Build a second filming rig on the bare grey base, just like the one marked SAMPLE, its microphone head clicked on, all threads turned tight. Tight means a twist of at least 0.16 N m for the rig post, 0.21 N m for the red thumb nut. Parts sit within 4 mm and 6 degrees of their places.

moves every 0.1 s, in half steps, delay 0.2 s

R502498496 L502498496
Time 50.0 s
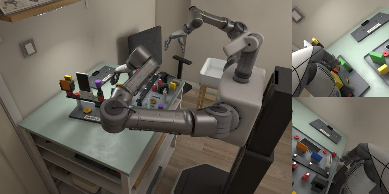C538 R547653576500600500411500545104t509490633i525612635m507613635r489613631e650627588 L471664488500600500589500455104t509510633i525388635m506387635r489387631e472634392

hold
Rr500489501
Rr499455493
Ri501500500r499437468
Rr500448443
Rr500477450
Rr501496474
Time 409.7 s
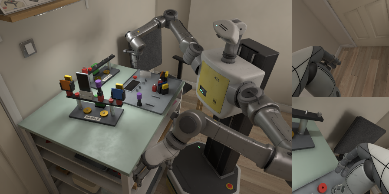C538 R484694593500600500493500600029t515529634i525573636m507573635r489543571e545619625 L507663355500600500593500538104t509510633i525388635m506387635r489387631e613631333

R565534522501522498500e533510511
R545520513499516497500
R524510506
hold
R502498501500500500500
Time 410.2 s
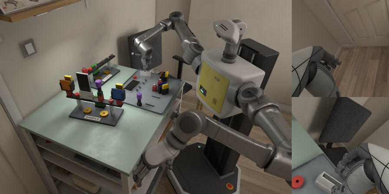C538 R499701598500600500511500599029t515529634i525573636m507573635r489543571e554622628 L507663355500600500593500538104t509510633i525388635m506387635r489387631e613631333

hold
R502500501
R502514501
R502526501
R502530501
R501528503
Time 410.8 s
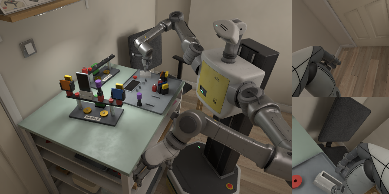C538 R499705598500600500511500599029t515529634i525573636m507573635r489543571e553621628 L507663355500600500593500538104t509510633i525388635m506387635r489387631e613631333

R502516501
hold
R503498499
Rt500502500i500496500m500498500
Rt501506500i500493500m500495500
Ri500493500m500495500
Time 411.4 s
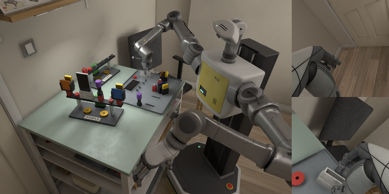C538 R499709599500600500511500599029t515529634i525573636m507573635r489543571e551621627 L507663355500600500593500538104t509510633i525388635m506387635r489387631e613631333

Rt501505500i500493499m500495500
Rt501504500i500493499m500495500
Rt501504500i500494500m500495500
Rt500499500i500499500m500495500
Rt500502499i500498499m500499499
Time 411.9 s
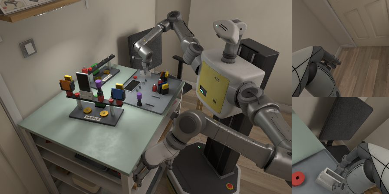C538 R499709599500600500511500599014t516535635i526564636m507566636r489543571e551621627 L507663355500600500593500538104t509510633i525388635m506387635r489387631e613631333

Rt501512497i499494498m500496498r500500499
Rt502522493i498490496m500493496r500500497
R502496501t503527490i497487495m499489495
R502482501t503525491m499489495r500500497
R502466501t502524491i497486495r500500497
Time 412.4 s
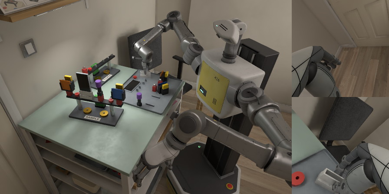C538 R499709599500600500511500599011t516536634i526563636m507564635r489543569e551621627 L507664355500600500593500538104t509510633i525388635m506387635r489387631e613631333

R503460499t502524491r500500497
R503464499t502524491r500500497
R503478499t502524491r500501497
Rt502524491r500501497
R500498500t502524491r500501497
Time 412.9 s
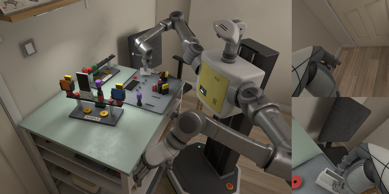C538 R499701599500600500511500599011t516537634i525563636m506563635r489544565e555621628 L507663355500600500593500538104t509510633i525388635m506387635r489387631e613631333

Rt502524491r500501498
Rt502524491
Rt502524491r500502499
Rt502524491
R502500501t502524491
Rt502524491
Rt502524491
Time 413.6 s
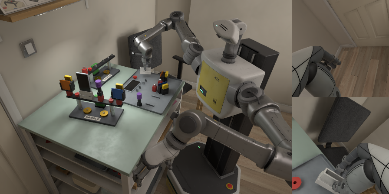C538 R499701599500600500511500599011t516536634i525563636m506563635r489547560e555621628 L507663355500600500593500538104t509510633i525388635m506387635r489387631e613631333

Rt502524491
Rt501524491
R492492498500496500500t501524491
R475484495500490500500t501524491e487502499
R453474495500482500500t501524491e474500493
R431464492501474503500t501524491e466492488
R415456488501468503500t501524491e461488488
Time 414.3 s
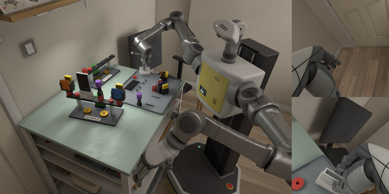C538 R495699598500600500506500600011t516536634i525563636m506563635r489547560e552621627 L507663355500600500593500538104t509510633i525388635m506387635r489387631e613631333

R409454487501464503500t501524491e459488487
R407454486499464502500t501524491
R406456487499464502500t501524491
R405456487501464503500t501524491
R405458487501464503500t501524491
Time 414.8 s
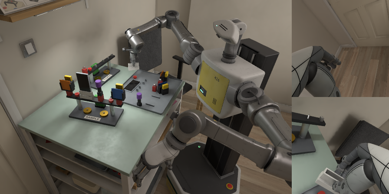C538 R471688595500600499476501597011t516536634i525563636m506563635r489547560e542618624 L507663355500600500593500538104t509510633i525388635m506387635r489387631e613631333

R405460487501464503500t501524491
R403460486500462504500t501524491
R403464486500462504500t501524491
R404466488501464503500t500524491
R404472488501464503500t500524491
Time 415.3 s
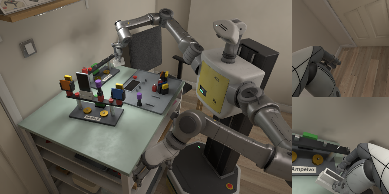C538 R445677592500600499445500583011t516536634i525563636m506563635r489547560e530614618 L507664355500600500593500538104t509510633i525388635m506387635r489387631e613631333

R402476487498462504500t500524491e452488467
R405484487498464504500t500524491e452484462
R411492488500466504500t500524491m500490496e450492461
R426500489500472504500t500524491
R447510493500478504500t500524491
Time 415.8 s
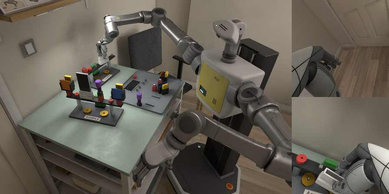C538 R418672588500600499421501561011t516536634i525563636m506563635r489547560e517611609 L507663355500600500593500538104t509510633i525388635m506387635r489387631e613631333

R470510497500486504500t500524491
R488504500t500524491
R500498500499500502500t500524491
Rt500524491
Rt500524491
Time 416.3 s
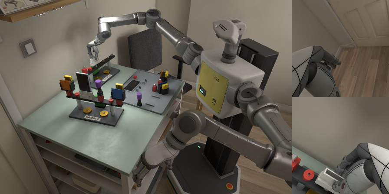C538 R408674587499600499413500549011t516536634i525562636m507563635r489547560e513612605 L507663355500600500593500538104t509510633i525388635m506387635r489387631e613631333

Rt500524491
R503500499t500524491
R503504499t500524491
R503510499t500524491
R503514499t500524491
R504512500501500498500t500524491
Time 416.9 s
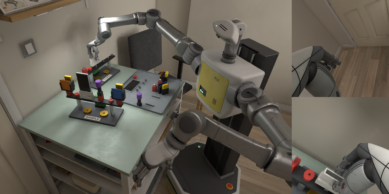C538 R408675587498600499413499549011t516536634i525562636m507563635r489547560e513612606 L507663355500600500593500538104t509510633i525388635m506387635r489387631e613631333

R504506500t499524491
Rt499524491
Rt499524491
Rt499524491
Rt499524491
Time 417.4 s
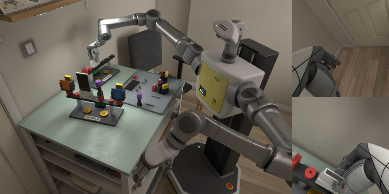C538 R408677587499600499413500549011t516536634i525562636m507563635r489547560e512613605 L507663355500600500593500538104t509510633i525388635m506387635r489387631e613631333

Rt499524491
R503496499t499524491
Rt499524491
Rt499524491
Rt499524491i498487495
Rt499524491
Rt499524491m499490495
R503502499t499524491
R503512499t499524491
R503516499t499512496i499493498m500495498
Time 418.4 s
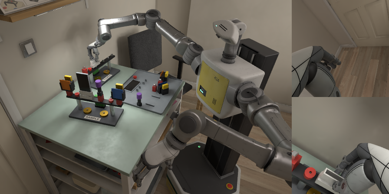C538 R408678587499600499413500549010t516536634i526562636m507563635r489547560e512613605 L507663355500600500593500538104t509510633i525388635m506387635r489387631e613631333

R503508499t500501500i500499500m501500500
Rt500499500i500501500m500501500
hold
Rt500500499i500501500m500501500
Rt500500499i500501500m500501500
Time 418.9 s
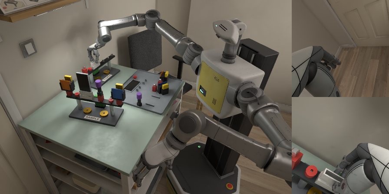C538 R408680587499600499413500549014t516534635i526564636m507565636r489547560e512613605 L507663355500600500593500538104t509510633i525388635m506387635r489387631e613631333

Rt499496500i500505500m500505500
Rt499492500i499509499m500507500r500498505
Rt499494500r500497507
Rt500498500r500497507
Ri500501500r500499506
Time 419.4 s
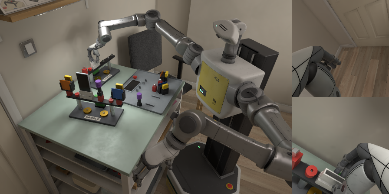C538 R408680587499600499413500549028t515528634i525572635m507572636r489545565e512613605 L507663355500600500593500538104t509510633i525388635m506387635r489387631e613631333

hold
hold
Rr500500501
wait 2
R512476500502508501500
R521456500502518501500t500498500i500501500m500502500
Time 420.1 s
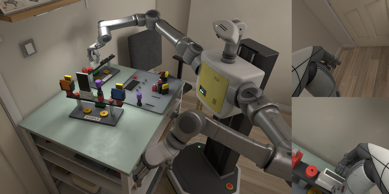C538 R408680587499600499413500549029t515528634i525573635m507573636r489543571e512613605 L507663355500600500593500538104t509510633i525388635m506387635r489387631e613631333

R533442502500530500500t499497500i500503500m500503500
R545444502500540500500
R555458503500548500500
R563476505501556498500
R568496505501564498500
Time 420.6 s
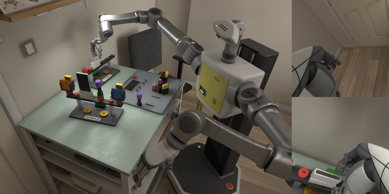C538 R417668588498600499431499573034t514526634i525576635m507576636r489543571e515610607 L507663355500600500593500538104t509510633i525388635m506387635r489387631e613631333

R572512505501568498500
R574528506500568496500e490494490
R577538506500570496500
R577546506499570497500
R577554506499570497500
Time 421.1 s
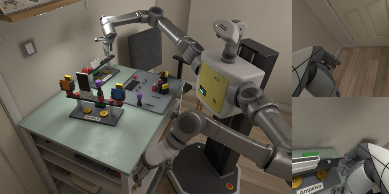C538 R436672589498600500485500599035t514525634i525576635m507576636r489543571e515609606 L507663355500600500593500538104t509510633i525388635m506387635r489387631e613631333

R578560508500570496500
R578564508500572496500
R579566507499572497500
R579568507499570497500
R579570507499570497500
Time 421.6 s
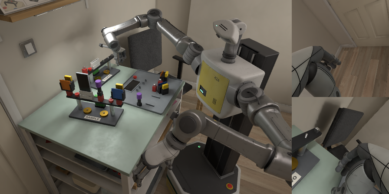C538 R455689591499600500548500588035t514525634i525576635m507576636r489543571e515613608 L507664355500600500593500538104t509510633i525388635m506387635r489387631e613631333

R576568507498570499500e508516511
R571564507498566499500
R565556506498560499500
R553542504498546499500
R535526503498532499500
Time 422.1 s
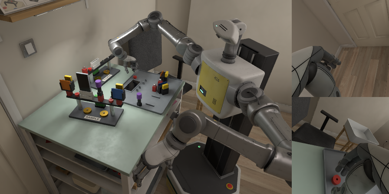C538 R475707593499600501591500541035t514525634i525576635m507576636r489543571e518618612 L507663355500600500593500538104t509510633i525388635m506387635r489387631e613631333

R520512502498516499500
R509504500498506499500
hold
hold
hold
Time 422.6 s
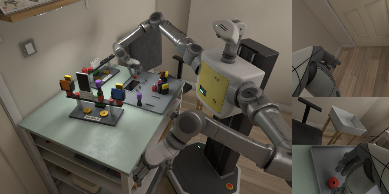C538 R479710593500600500595500531035t514525634i525576635m507576636r489543571e520619614 L507664355500600500593500538104t509510633i525388635m506387635r489387631e613631333

hold
R500510500
R500522500
R503528499
R503524499
R503512499
hold
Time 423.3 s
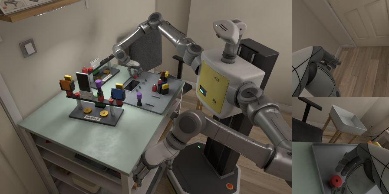C538 R479715593500600500595500531035t514525634i525576635m507576636r489543571e518620613 L507664355500600500593500538104t509510633i525388635m506387635r489387631e613631333

R503498499
Rt501505500i500497500m500496500
Rt501508500i500493500m500492500
Rt501506500i500490500m500494500
Rt501504500i500495500m500494499
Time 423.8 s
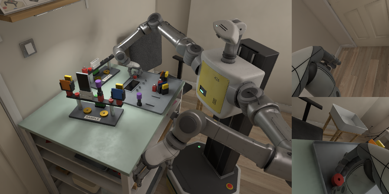C538 R479716593500600500595500531027t515529634i525573635m507572636r489543571e518621613 L507663355500600500593500538104t509510633i525388635m506387635r489387631e613631333

Rt500501500i500500499m500498499
Rt501511497i499497499m499495498r500500499
Rt502521493i499492497m499491496r500500497
Rt502518494i499492498m499492497
R502488501t501516495i499491497m500491496r500500497
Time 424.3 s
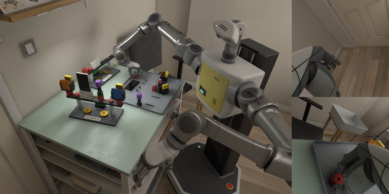C538 R479716593500600500595500531021t516532634i526570635m507569635r489544570e518621613 L507663355500600500593500538104t509510633i525388635m506387635r489387631e613631333

R502472501t501515496m500491497r500500497
R503462499t501516496r500500497
R503462499t501516495r500500497
R503472499t501517495i498492498r500501497
Rt501517495r500501497
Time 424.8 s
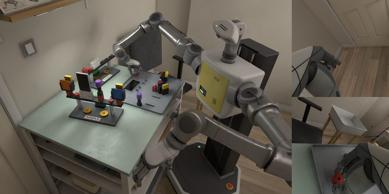C538 R479709593500600500595500531020t516532634i526569635m507568635r489544565e521619614 L507663355500600500593500538104t509510633i525388635m506387635r489387631e613631333

Rt501517495r500501497
R502498501t501517495r500501498
Rt501517495
R496494503500492500500t501517495r500502499
R487486507500480500500t501517495
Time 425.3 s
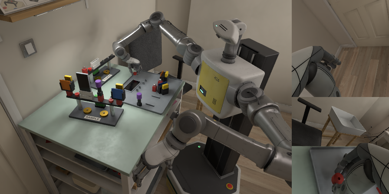C538 R479708593500600500595500531020t516532634i525569635m507568635r489545561e521619614 L507664355500600500593500538104t509510633i525388635m506387635r489387631e613631333

R477478513500464500500t501517495
R467468518500448500500t501517495
R458462523502438501500t501518495i499491498
R453458524502430501500t501520493i499490497m500490496e498484495
R452456526502428501500t501522492i499488496m500489495e505484498
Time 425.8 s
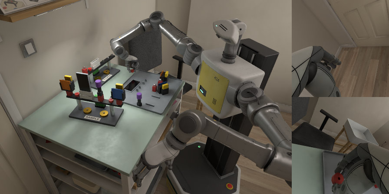C538 R471702597500600499577500563020t516532634i525569635m507568635r489547560e520618613 L507664355500600500593500538104t509510633i525388635m506387635r489387631e613631333

R451454528502428501500t501523492e513490505
R451458528502428501500t501523492i498488496e520492509
R452460526502426501500t501523492
R452460526502426501500t501523492
R451462528501428503500t501523492
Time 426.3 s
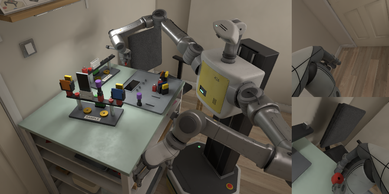C538 R457691604501600500521500598020t516533634i526569635m507568635r489547560e525615615 L507664355500600500593500538104t509510633i525388635m506387635r489387631e613631333

R451466528501428503500t501523492
R451470528501426503500t501523492
R452474526501426503500t501523492m499489496
R451478528501426503500t501523492
R451484528499428502500t501523492
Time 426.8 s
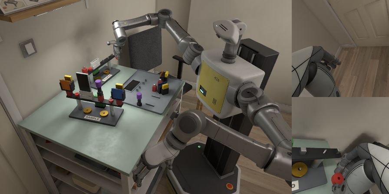C538 R444683611501600500456500590020t516533634i526569635m507568635r489547560e535616620 L507663355500600500593500538104t509510633i525388635m506387635r489387631e613631333

R452490526499426502500t501523492
R454494525498428504500t501523492
R456500526498434504500t501523492
R462502523500444504500t501523492
R473502517500460504500t501523492
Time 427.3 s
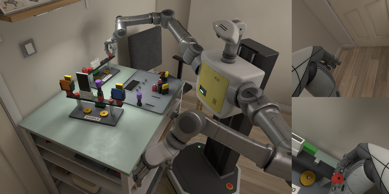C538 R431681618502600500411502545020t516533634i526569635m507568635r489547560e537617622 L507663355500600500593500538104t509510633i525388635m506387635r489387631e613631333

R485500510500476504500t501523492
Rt501523492
Rt501520494i498490497m499491497
Rt500516495i498492497m500493497
Rt500516495
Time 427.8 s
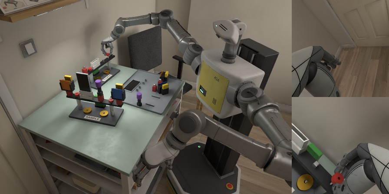C538 R426682621500600501403500526020t516533634i526569635m507568636r489547560e536617622 L507663355500600500593500538104t509510633i525388635m506387635r489387631e613631333

R501500498t500516495
R501506498499500502500t500516495
R503512499t500516495
R503514499t500516495
R503510499t500516495i499491498
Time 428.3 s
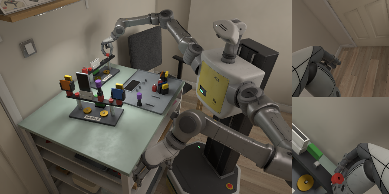C538 R426684621499600500403499526020t516532634i526569635m507568635r489547560e536617622 L507663355500600500593500538104t509510633i525388635m506387635r489387631e613631333

Rt500518495m499492497
R503506499t500520494i498490497m499491497
Rt501522493i498488497m499490497
Rt501523492i498487496m500490496
R504498502t501523492
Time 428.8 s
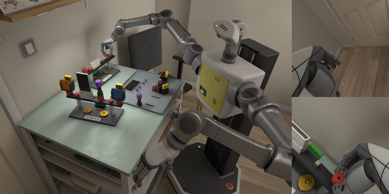C538 R426685621499600500403499526020t516533634i526569635m507568635r489547560e536618621 L507664355500600500593500538104t509510633i525388635m506387635r489387631e613631333

R504486502t501523492
R503482499t501523493
Rt500516495i498491497m500494498
Rt500516495
R503496499t500516495
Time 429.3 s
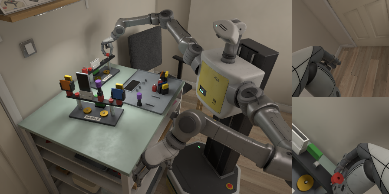C538 R426683621499600500403499526020t516533634i526569635m507568635r489547560e536617622 L507663355500600500593500538104t509510633i525388635m506387635r489387631e613631333

Rt500516495
Rt500516495
R504498500499500502500t500516495
R504500502496500503500t500516495
R504502502494500503500t500516495
R504502502t500516495
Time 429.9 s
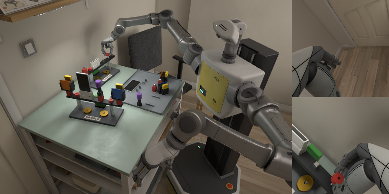C538 R426683621499600500403499526020t516533634i526569635m507568635r489547560e537618622 L507663355500600500593500538104t509510633i525388635m506387635r489387631e613631333

R504504500496502503500t500516495
R503506499t500516495
R503510499t500516495
R503508499t500516495
Rt500516495
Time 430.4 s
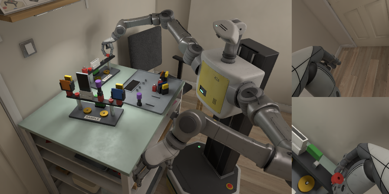C538 R426684621497600496404498527020t516533634i526569635m507568635r489547560e537618622 L507663355500600500593500538104t509510633i525388635m506387635r489387631e613631333

Rt500516495
Rt500516495
Rt500516495
R501498498t501525492i498486496m499489496
R500500496504500497500t502531488i497483494m499486494
R500502496505500496500t502532487
